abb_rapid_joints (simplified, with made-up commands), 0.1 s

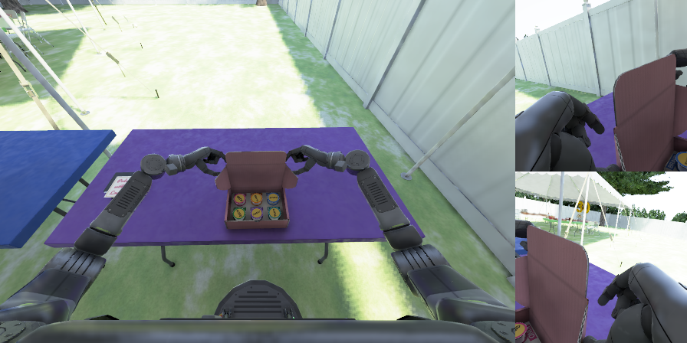R joints 28 31 -20 87 93 -55 -25, 521 -124 971, 0 69 -73, 75 48 45, 26, tips 14 19 124, 15 75 125, 6 43 74, -10 41 66, -21 39 60. L joints 27 37 -25 91 97 -47 -22, 514 136 972, 5 -69 -73, -78 43 -46, 25, tips 15 -19 124, 15 -75 125, 7 -43 74, -10 -40 66, -22 -39 60. Torso joints 363. Base. Head 0 49. Camera 72 0 1453, 66 0 -75, 0 -100 0
T_ROB_R: MoveAbsJ [28.0,30.6,-19.7,86.8,92.9,-55.2,-25.1], v10, fine, tool0;
T_ROB_R: g_MoveTo 25.6;
T_ROB_R: Set_thumb [14.2,18.6,124.1];
T_ROB_R: Set_index [14.9,75.0,125.5];
T_ROB_R: Set_middle [6.4,43.4,74.1];
T_ROB_R: Set_ring [-9.5,40.8,66.2];
T_ROB_R: Set_little [-21.2,39.3,59.9];
T_ROB_L: MoveAbsJ [26.9,37.5,-25.0,90.9,96.6,-46.8,-22.4], v10, fine, tool0;
T_ROB_L: g_MoveTo 25.4;
T_ROB_L: Set_thumb [14.6,-18.6,124.5];
T_ROB_L: Set_index [15.0,-75.0,125.4];
T_ROB_L: Set_middle [6.6,-43.1,74.0];
T_ROB_L: Set_ring [-10.1,-39.8,66.0];
T_ROB_L: Set_little [-21.6,-39.4,59.9];
Set_torso [363.4];
Set_base [0.0,0.0,0.0];
Set_head [0.0,48.6];

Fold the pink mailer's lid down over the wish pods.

T_ROB_R: MoveAbsJ [25.8,30.1,-20.0,90.0,91.5,-53.1,-24.3], v150, fine, tool0;
T_ROB_R: Set_thumb [15.2,18.2,124.8];
T_ROB_R: Set_index [14.5,75.2,125.4];
T_ROB_R: Set_middle [6.4,43.4,74.2];
T_ROB_R: Set_little [-21.0,39.4,60.0];
T_ROB_L: MoveAbsJ [25.3,36.9,-25.3,93.3,95.5,-45.1,-22.2], v100, fine, tool0;
T_ROB_L: g_MoveTo 25.6;
T_ROB_L: Set_thumb [15.0,-18.8,124.5];
T_ROB_L: Set_index [15.0,-75.2,125.4];
T_ROB_L: Set_ring [-10.2,-39.9,65.5];
T_ROB_L: Set_little [-21.3,-39.4,60.0];
Set_base [0.0,-0.1,0.0];
